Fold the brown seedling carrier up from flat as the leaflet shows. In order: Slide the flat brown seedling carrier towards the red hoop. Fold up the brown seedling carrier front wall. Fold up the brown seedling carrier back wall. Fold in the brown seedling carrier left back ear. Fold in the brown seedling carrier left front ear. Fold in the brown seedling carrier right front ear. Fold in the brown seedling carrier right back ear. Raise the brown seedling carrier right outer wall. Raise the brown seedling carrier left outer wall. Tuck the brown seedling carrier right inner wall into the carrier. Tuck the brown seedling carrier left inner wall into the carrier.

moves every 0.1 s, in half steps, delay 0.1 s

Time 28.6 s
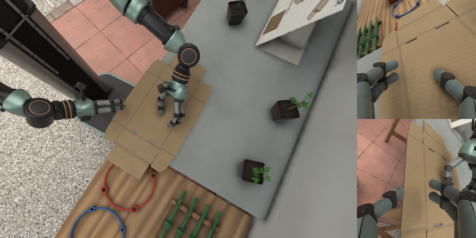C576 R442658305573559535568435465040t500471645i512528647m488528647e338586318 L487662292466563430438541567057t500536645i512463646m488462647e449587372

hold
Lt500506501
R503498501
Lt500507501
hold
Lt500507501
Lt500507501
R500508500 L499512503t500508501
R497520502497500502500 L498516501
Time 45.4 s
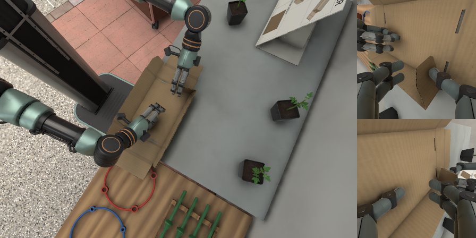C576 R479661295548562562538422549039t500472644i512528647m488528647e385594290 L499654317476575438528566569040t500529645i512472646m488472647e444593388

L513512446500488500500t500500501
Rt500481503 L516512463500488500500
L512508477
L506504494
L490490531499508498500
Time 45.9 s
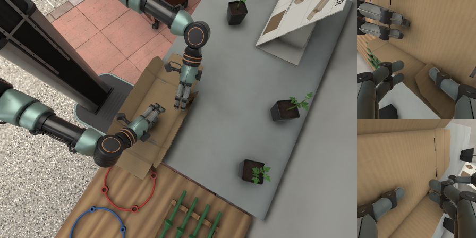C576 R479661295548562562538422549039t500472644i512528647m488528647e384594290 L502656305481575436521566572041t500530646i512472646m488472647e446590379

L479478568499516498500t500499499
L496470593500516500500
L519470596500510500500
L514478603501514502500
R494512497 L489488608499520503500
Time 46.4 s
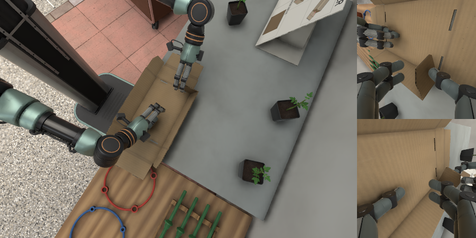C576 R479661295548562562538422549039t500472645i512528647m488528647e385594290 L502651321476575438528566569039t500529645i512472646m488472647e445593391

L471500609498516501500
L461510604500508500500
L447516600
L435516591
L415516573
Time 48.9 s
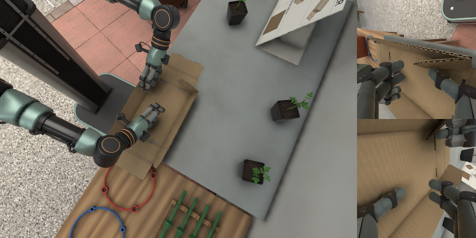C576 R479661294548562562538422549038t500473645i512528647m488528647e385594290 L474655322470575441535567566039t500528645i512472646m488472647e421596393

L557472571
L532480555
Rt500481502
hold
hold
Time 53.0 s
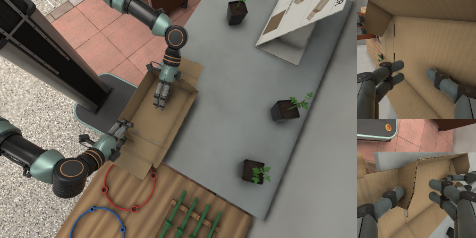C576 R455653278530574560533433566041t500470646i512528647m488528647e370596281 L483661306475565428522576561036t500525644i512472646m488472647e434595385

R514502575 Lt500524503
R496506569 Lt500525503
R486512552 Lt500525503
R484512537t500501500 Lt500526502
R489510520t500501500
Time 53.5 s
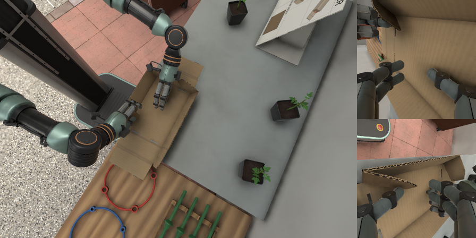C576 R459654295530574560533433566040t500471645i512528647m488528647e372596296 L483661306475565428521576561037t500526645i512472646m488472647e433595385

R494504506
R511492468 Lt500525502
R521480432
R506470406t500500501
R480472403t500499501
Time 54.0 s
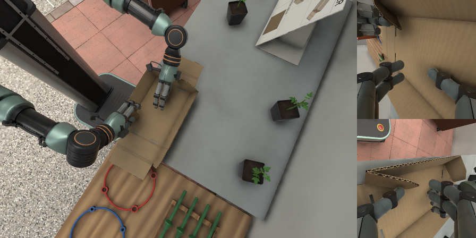C576 R459653292530574560533433566039t500472645i512528647m488528647e372596292 L483661306475564428521576561038t500527645i512472646m488472647e434595385

R486478397 Lt500525502
R510488394
R532500389500504500500
R543510394500510500500
R555514399500522500500
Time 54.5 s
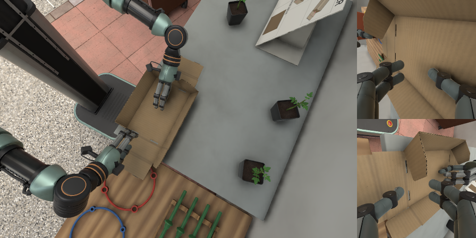C576 R458649268530574560533433566040t500471646i512528647m488528647e375593270 L483661306475565428522576561038t500528645i512472646m488472647e433595385

R568516410500532500500
R584516426498538501500
R595514452498538501500
R595512493498532501500 Lt500524502
R576512532498520501500
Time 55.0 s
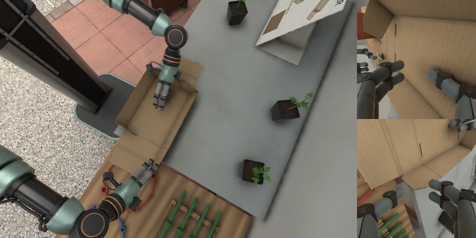C576 R478653244545574550550432554040t500471646i512528647m488528647e391585259 L483661306475565428521576561038t500527645i512472646m488472647e433595385

R523504560497498499500
R469494571497480499500
R439492570500472500500
R439492570500470500500
R458496575500474500500
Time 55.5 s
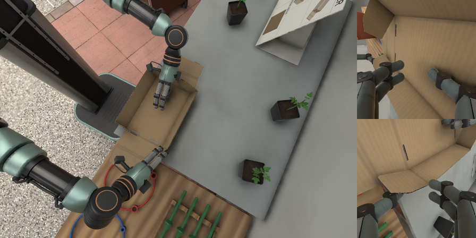C576 R482653255544574550549433556040t500471646i512528647m488528647e391589267 L483661306475565428521576561038t500527645i512472646m488472647e433595385

R479500584501480502500t500500499
R511500584503490501500
R537498571
R554502554500506500500
R559508538500512500500
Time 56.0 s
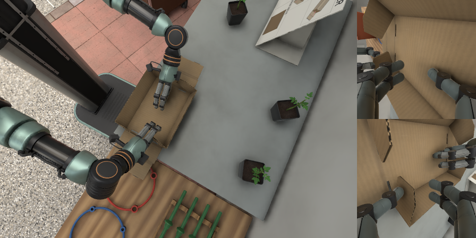C576 R478653276536574557539433563041t500470645i512528647m488528647e389592279 L483661306475565428521576561038t500527645i512472646m488472647e433595385

R554512522500514500500t500501500
R542512508500512500500
R528508500500508500500
R510504497
R471492489500492500500
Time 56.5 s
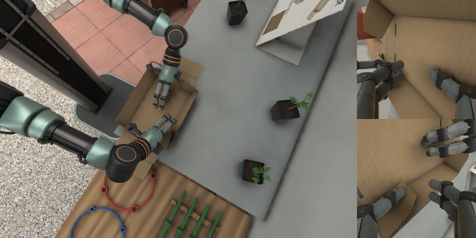C576 R489655282540574553545433559040t500471645i512528647m488528647e397590283 L483661306475565428521576561038t500527644i512472646m488472647e433595385

R433480476500482500500
R424472449500484500500t500500501
R440472428
R469482446
R490494478 Lt500524502
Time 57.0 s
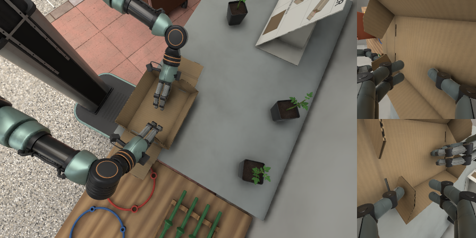C576 R476650272536574556540433563040t500471646i512528647m488528647e387592277 L483661306475565428521576561038t500527645i512472646m488472647e433595385

hold
hold
hold
hold
R503500501
hold
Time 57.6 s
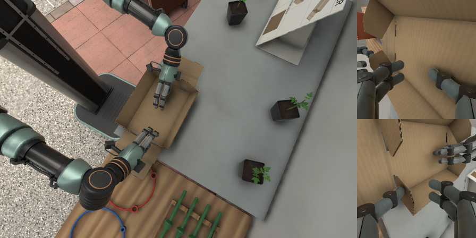C576 R475650270536574557540433562040t500471646i512528647m488528647e386592275 L483661306475565428521576561038t500527644i512472646m488472647e433595385

hold
hold
R467498487502494499500t500510500i500492500m500491500
R433496472502488499500t500513500i500488500m500487500
R414498451502486499500i500488500
R419498436502486499500t500505498i500496499m500496499
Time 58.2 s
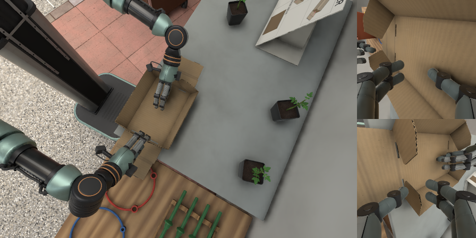C576 R466649266533574559537432564023t500480646i512521647m488520647e382592272 L483661306475565428521576561038t500527644i512472646m488472647e433595385

R433506421503490498500t500513495i500490497m500490497
R447516413t500504499i500498499m500497499 L499516503
R461526421t500508498i500494499m500493498 L499518503
R473534442502500499500t500509496i500492497m500492497
R483540463t500495502i500501502m500502502 L499520503
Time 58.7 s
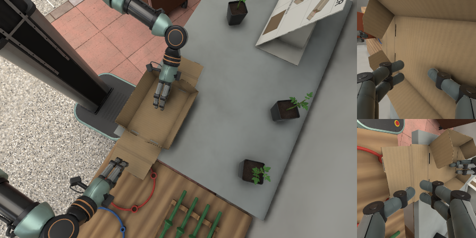C576 R451653246531572562532431565005t500490643i512512645m488511645e374588258 L483661306475565428521576561038t500527644i512472646m488472647e434595385

R490540478m500505502 Lt500524503
R496526489
Ri500503501
R502502499
hold
R503504501
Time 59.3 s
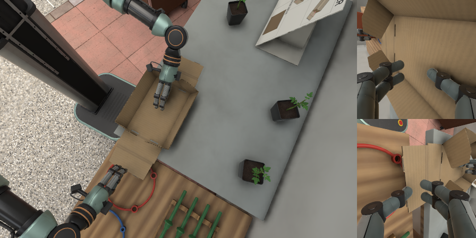C576 R449659242531571562532430564013t500485646i512514647m488515647e377586254 L483661306475565428521576561037t500526644i512472646m488472647e434595385

R504522500 L497516499t500526503
R504540500 L495516496
R506542506 L496516498
R508530514 L497516499
R512516525
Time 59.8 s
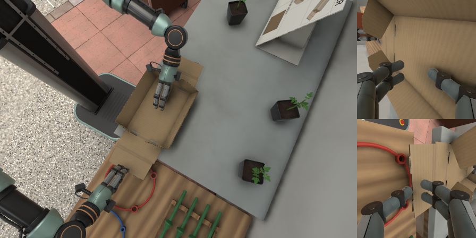C576 R450665243531571563532430564013t500485646i512515647m488515647e382585254 L483661306476565428522576562038t500527644i512472646m488472647e433595385

R519500533
R519480533
R512462525
R511448519498500501500
R512440521497500502500 Lt500526503
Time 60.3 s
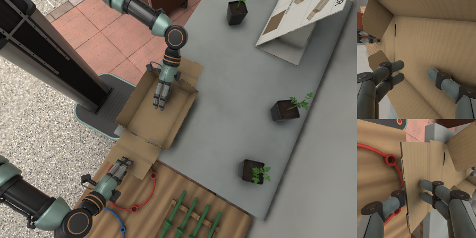C576 R453663249531572562532430564014t500484646i512515647m488515647e380588259 L483661306475565428522576562038t500527644i512472646m488472647e433595385

R516436528495500503500
R520438539493500504500t500502499
R525444548493500504500
R531450554493500504500
R534458559494500506500t500502499 Lt500525502
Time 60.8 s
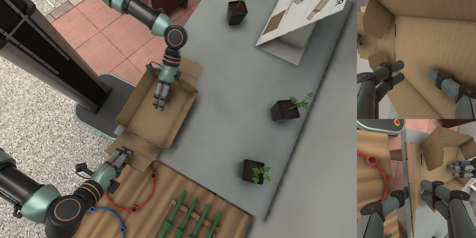C576 R457648257530576558534435568014t500483646i512515647m488515647e374591265 L483661306476565428522576562038t500528645i512472646m488472647e433595385

R536466562492500507500t500502499
R536474567493500504500
R532480560t500502500 Lt500524502
R516474528
R498464492503500498500
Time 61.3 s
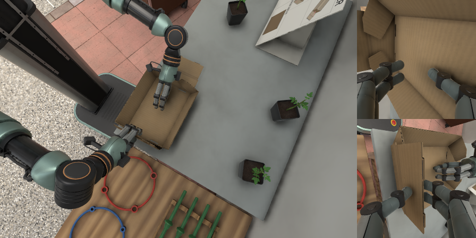C576 R465640273527580553536441572014t500484645i512515647m488515647e379594279 L483661306475565428522576561038t500527645i512472646m488472647e433595385

R486454469508500498500 Lt500524503
R484452465511500496500
R491466477
hold
Rt500499500
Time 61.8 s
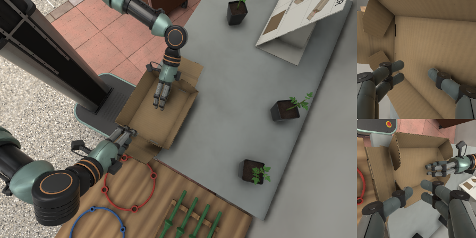C576 R462630268529577557535436569012t500486645i512515647m488515647e376593272 L483661306476565428522576562038t500527645i512472646m488472647e433595385

hold
R503500498
Rt500499500
R501500506504506500500t500491500i500508500m500508500 L497502499t500533500i500492500m500492500
R501498522507516500500t500486500i500513500m500513500 L497472499t500537499i500490500m500490500
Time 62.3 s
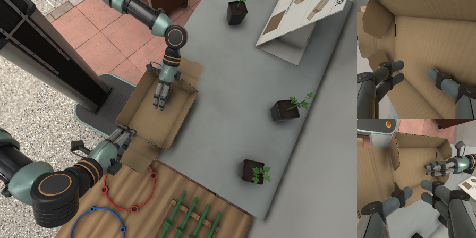C576 R463629268529577557535436568013t500485645i512515647m488515647e376593272 L483661306475565428522576562038t500527645i512472646m488472647e433595385

R499496542510524501500 L500442504498502501500t500536498
R499494558511528503500 L501420513500506500500t500527497
R495494568513528502500 L508404525502510499500t500505499
R493494567512528500500 L520396542502514499500t500483501
R491496556512528500500 L529416555502514499500t500477502m500499500
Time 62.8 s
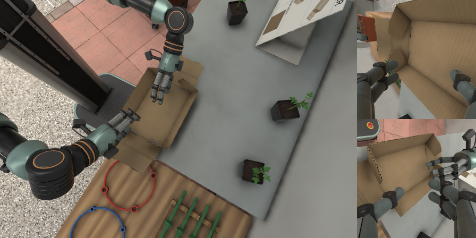C576 R463629280541572557549431553039t500471645i512527647m488527647e370596281 L485643309472566430525575561083t500562644i512462646m488463646e430595386

R493500543511526503500 L538446561503510498500t500481501
R491504533512526505500 L548476567t500490500
R488510528515526505500 L559498574504498500500t500495500
R485516525516526507500 L567512579503492498500t500498500
R483520526516526507500 L570518580503490498500
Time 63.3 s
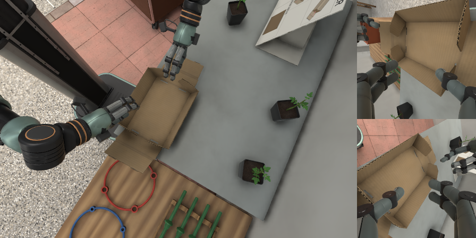C576 R461629289550568554561428534040t500471645i512527647m488528647e361596295 L495634324470568433528573562061t500540645i512462646m488462646e441594399

R484524523513526506500 L568526576502490499500
R484528521513526506500 L566532570498490501500
R485532518513524506500 L559540563496490500500
R487532517513524506500 L554548557496490500500
R486530515513526506500 L543552549497492499500
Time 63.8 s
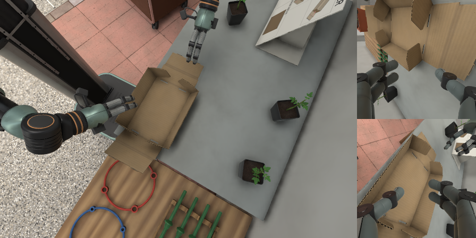C576 R458636295558565550570430510040t500471645i512527647m488528647e354595304 L512641342475568431523573564060t500539646i512462646m488462646e453589411

R486528512514526508500 L527550538497496499500
R489524509516526507500 L513546527496498500500
R492518507515526505500 L506540518497498502500
R493512504510520506500 L503530510498498501500
R497506502504510502500
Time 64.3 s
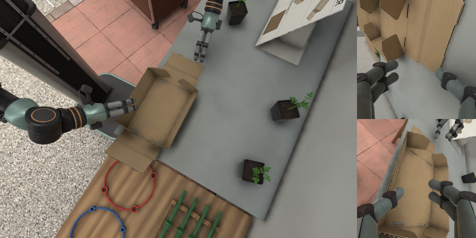C576 R456643298565562543574435482040t500471645i512527647m488528647e349592310 L520654352477565427519576562060t500539645i512462646m488462646e461585410

L497500499499500498500
L497498499
hold
R497498499
hold
R497498499
R496496500 L497496502
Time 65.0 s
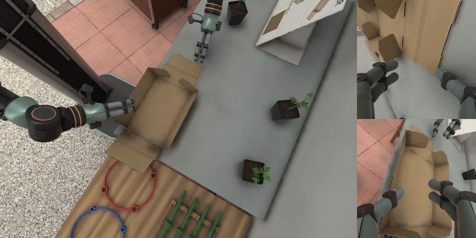C576 R455644298566563542574436480040t500471645i512527647m488528647e349592312 L520656352478564427519576561060t500539646i512462646m488462646e462585409

hold
R496498500
hold
hold
R498514501 L500502500
R496528505 L499506503
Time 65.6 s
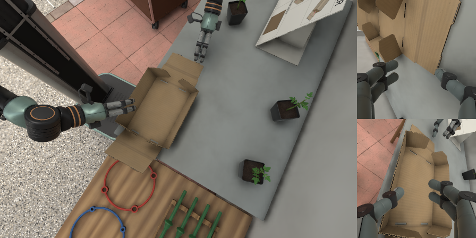C576 R455643298566563542574436480040t500471645i512527647m488528647e348592312 L520655352478564427519576561060t500539645i512462646m488462646e462585409

R486528508 L498508501
R475520512 L497506499
R470518513 L496504498
R475518512 L496502498
R478520510 L496502498
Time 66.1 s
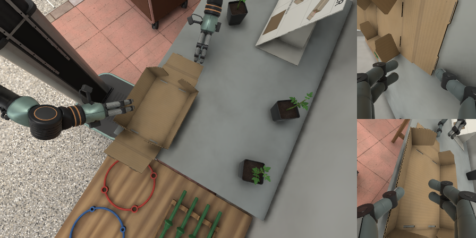C576 R452649300566563542574436480039t500472645i512527647m488528647e346591313 L520657353478564427519577561060t500539645i512462646m488462646e463584408

R483518507
R487516505 L499500498
R490512503t500499501
R494508501
hold
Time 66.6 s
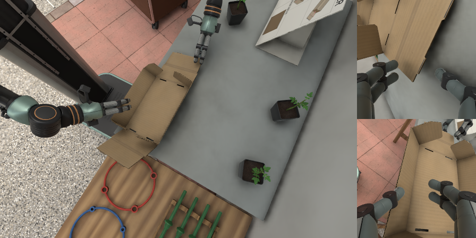C576 R448654302566563542574436480039t500472645i512527647m488528647e344590314 L520658352478564427519577561060t500539646i512462646m488462646e463584407

R497500499t500499500
hold
hold
L492498491
Rt500498500 L486496480
L484498472
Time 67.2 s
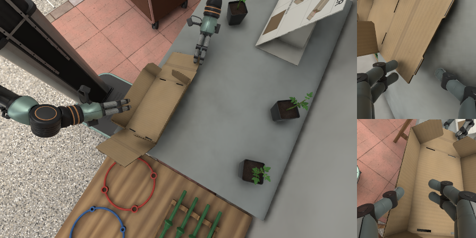C576 R448654302566563542574436480040t500471646i512527647m488528647e343590313 L519658351478564427519577561060t500539646i512462646m488462646e462584407

R502494499 L484498472
R516474491t500499500 L487498478
R532452484 L490498487
R543438478499498498500t500501500 L494498494
R544440477496492498500
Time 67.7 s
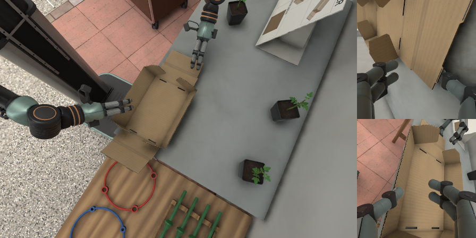C576 R452648300566563542574436480041t500470646i512527647m488528647e345591313 L516658346478565427519576561060t500540646i512462646m488462646e460586406

R536456482492482493500
R525476488489474488500
R515486494486468487500
R511490496486468487500
R511492498486468487500
